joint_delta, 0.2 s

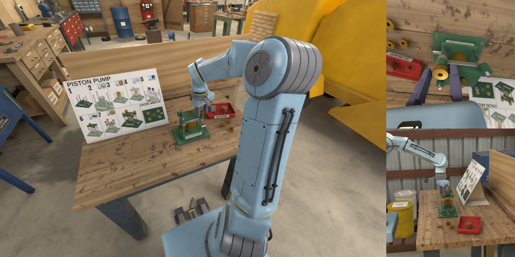R joints 40 20 39 103 -35 73 -37, 508 -78 152, 0 0 -100, -35 94 -1, 37. Torso joints 380. Base. Camera 16 153 573, 67 -28 -69, -38 -92 0

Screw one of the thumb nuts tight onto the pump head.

R545501546511487498258500 B500500500
